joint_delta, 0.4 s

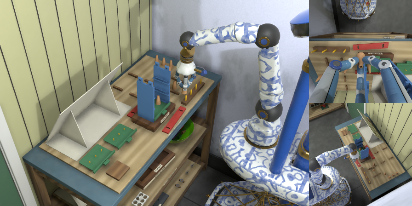R joints 9 8 16 107 -3 65 -52, 450 38 197, 1 -1 -100, 50 87 0, 11, tips 0 -13 147, 13 7 146, -11 6 147. Torso joints 499. Base. Camera -161 1246 1290, 40 -63 -67, -84 -54 0

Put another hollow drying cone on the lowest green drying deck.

R437539534514483456605489t500505498i493497497m507496496
